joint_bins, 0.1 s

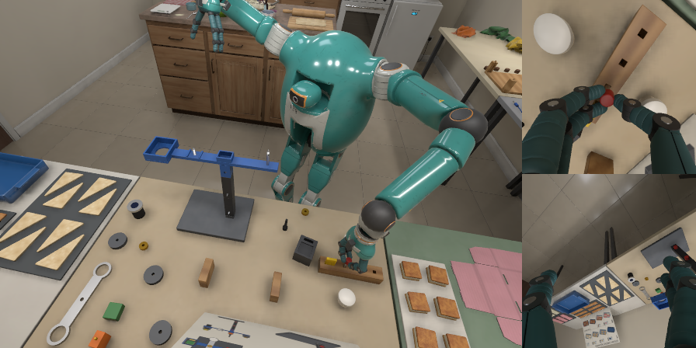R joints 116 100 -62 116 117 -107 -36, 330 -334 454, 27 -2 -96, 9 100 0, 126, tips 0 -75 146, 12 74 147, -12 74 147. L joints 92 73 -108 78 110 -63 -105, 500 429 83, -1 0 -100, 52 85 0, 6, tips 0 13 145, 12 -13 146, -12 -9 146. Torso joints 486. Base. Camera 945 427 805, -54 -42 -73, -65 76 4

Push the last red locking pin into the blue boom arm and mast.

127 127 127 128 127 129 128 255 128 128 128 128 128 128 128 128 128 133 131 127 134 127 126 129 0 128 128 128 128 128 128 128 128 128 129 128 128 128
